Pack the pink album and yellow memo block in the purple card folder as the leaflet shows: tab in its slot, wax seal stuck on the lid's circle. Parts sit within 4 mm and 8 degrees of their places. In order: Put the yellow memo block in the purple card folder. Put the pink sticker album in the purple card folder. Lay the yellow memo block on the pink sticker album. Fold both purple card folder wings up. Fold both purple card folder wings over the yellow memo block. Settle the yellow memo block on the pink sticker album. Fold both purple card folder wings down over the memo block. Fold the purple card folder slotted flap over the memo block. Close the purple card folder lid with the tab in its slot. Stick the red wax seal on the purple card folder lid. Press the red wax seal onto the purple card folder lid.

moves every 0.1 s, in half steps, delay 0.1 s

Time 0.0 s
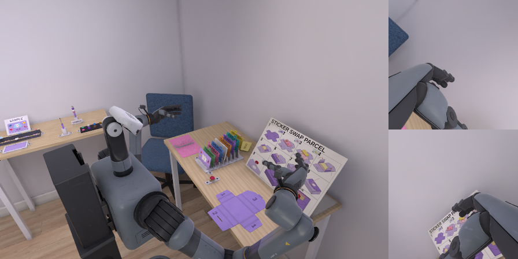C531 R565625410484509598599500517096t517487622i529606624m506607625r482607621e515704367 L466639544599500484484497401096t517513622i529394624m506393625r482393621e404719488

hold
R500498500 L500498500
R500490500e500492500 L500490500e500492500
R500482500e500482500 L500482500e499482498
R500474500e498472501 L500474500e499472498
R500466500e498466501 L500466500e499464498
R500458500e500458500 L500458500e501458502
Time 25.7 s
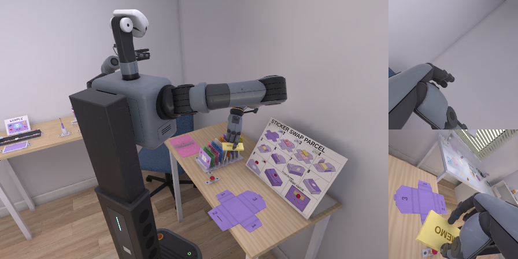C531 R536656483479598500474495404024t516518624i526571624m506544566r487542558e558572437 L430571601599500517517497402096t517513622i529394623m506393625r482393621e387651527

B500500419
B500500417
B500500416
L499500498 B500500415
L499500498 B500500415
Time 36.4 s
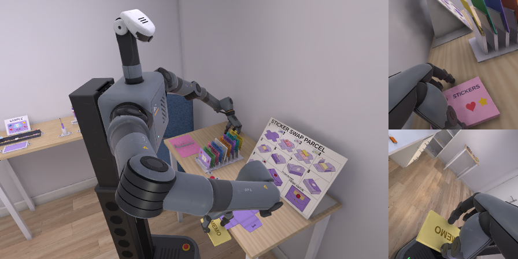C531 R504656373490598518403495476024t516518624i526571624m506544566r487542558e470572331 L551707583483598487433499575067t517510623i529398624m506456575r487460567e488617562

L505504498
hold
hold
L500502500t499494501i499508501e500488509
L500500500t500489501i499513501e497478519
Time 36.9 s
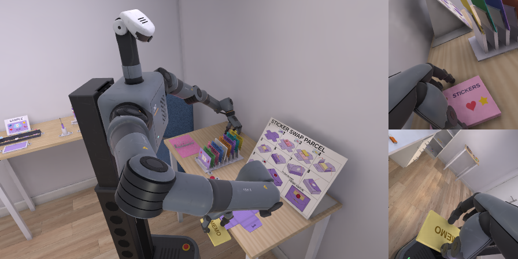C531 R504656373490598518403495476024t516518624i526571624m506544566r487542558e470572331 L552708583484598487434500575067t517511623i529398624m506456575r487460567e489621558

L500500500i499514501e498482514
Lt500488500i499512500e499494507
Lt500487500i499512500
Lt499490500i499506500
Lt500494501m500500499
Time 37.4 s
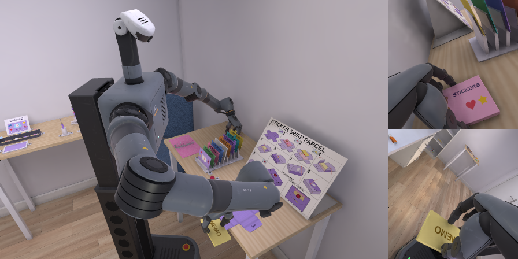C531 R504656373490598518403495476024t516518624i526571624m506544566r487542558e470573331 L552707583484598487434500575050t517500623i528410625m506456575r487460567e489618561

L500504500t500490501i499510500m500500497r500500497
Lt500486501i499515500
Lt500485501m500500497r500500497
L498502501t501484500i499515500m500500497r500500497
L498492501m500500497r500500497
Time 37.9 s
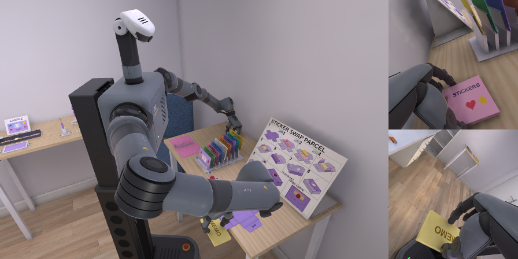C531 R504656373490598518403495476024t516518624i526571624m506544566r487542558e470573331 L552707583484598487434499575049t517499623i527410625m506456571r487460563e489618561

L500474500
L500440500m500500497r500500497
L497410497
L495392493
L496388491m500500497r500499498
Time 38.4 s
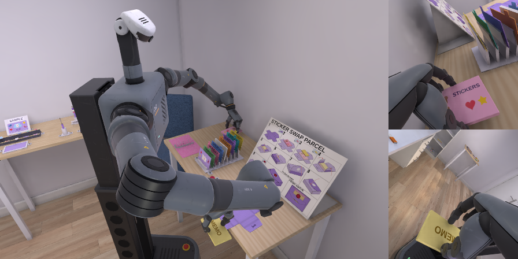C531 R504656373490598518403495476024t516518624i526571624m506544566r487542558e470573331 L552693583484598488434499575049t516498623i527410625m506456567r487460559e484601571

L496390486
L499394478497498499500
L504410455498494495500m500499498r500499499
L508426429499490492500
L512450407498486490500
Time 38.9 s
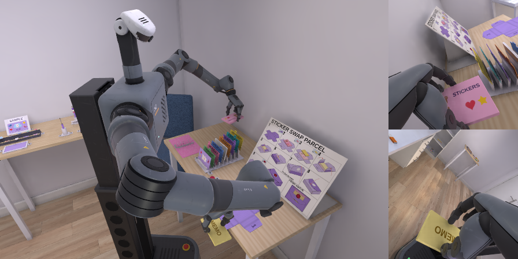C531 R504656373490598518403495476024t516518624i526571624m506544566r487542558e470573331 L552666575487598487432501573049t516498623i527410625m506455564r487458557e474577578

L514470398497486488500
L513486391496484491500
L511492392496484491500
L510496393494484492500t503485501r500499500
L506496390493484494500
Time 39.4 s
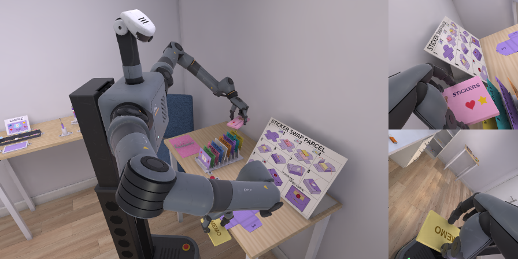C531 R504656373490598518403495476024t516518624i526571624m506544566r487542558e470573331 L555660546498599484422509562049t516498623i527410625m506455563r487458557e466567578

L503500389493484494500
L504502391493484494500
L502502392489484496500
L502502392488484499500
L498508392489484500500
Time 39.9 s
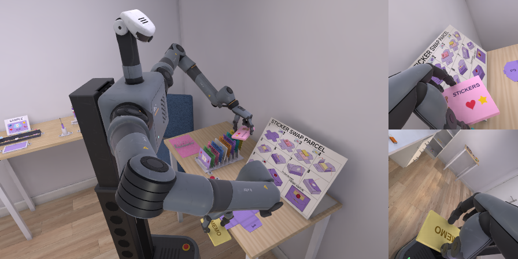C531 R504656373490598518403495476024t516518624i526571624m506544566r487542558e470573331 L556660516505597476414516549049t517499624i527410625m506455563r486457557e468569578

L500510391489482500500
L496518392488480503500e535572495
L495522395486480504500
L493528396487478506500
L493530396488476507500
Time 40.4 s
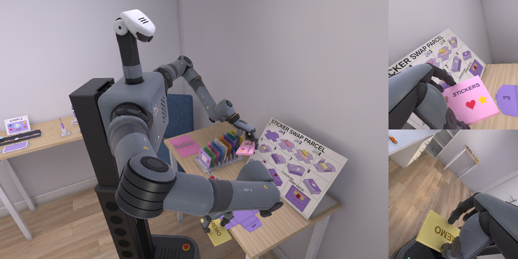C531 R504656373490598518403495476024t516518624i526571624m506544566r487542558e470573331 L555665487507594467407518531049t517499624i527410625m506455563r486457557e478585577

L491534397489474509500
L490538399491472510500e548596446
L488540398494472511500e549594432
L488540398497470512500e545594419
L487542401497468512500e538590409
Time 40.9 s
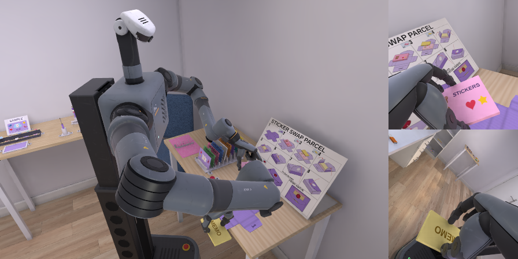C531 R504656373490598518403495476024t516518624i526571624m506544566r487542558e470573331 L552675459506592461401509505049t517499624i527410625m506455563r486457557e490611564

L484544400501468513500e533584396
L484546404505468511500e527578383
L483546407510466509500e521566375
L481544412514466507500e516554368
L482540414516466506500e508540365
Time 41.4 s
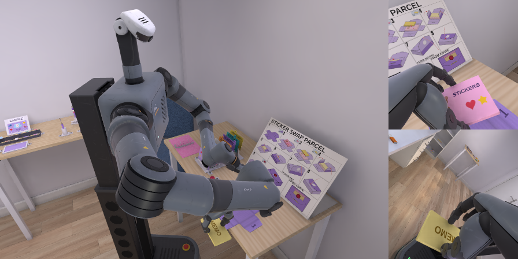C531 R504656373490598518403495476024t516518624i526571624m506544566r487542558e470573331 L548687434508594467403499474049t517499624i527410625m506455563r486457557e498633535

L481542419518468505500e498530363
L482538425518470505500e490518369
L488522453511482504500e492506418
L495506485503494501500
L499500503
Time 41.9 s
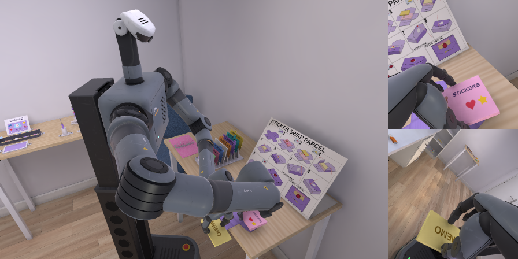C531 R504656372490598518403495476024t516518624i526571624m506544566r487542558e470573331 L544696417509598482412500452049t517499624i527410625m506455563r486457557e498640502

hold
hold
hold
hold
L499500498
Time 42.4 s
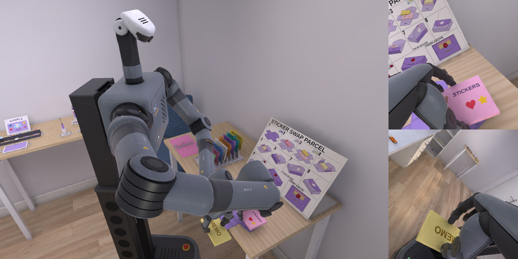C531 R504656373490598518403495476024t516518624i526571624m506544566r487542558e470573331 L544696417510598482412499452049t517499624i527410625m506455563r486457557e498640502

hold
L500498500
hold
hold
B496500505
B486500518
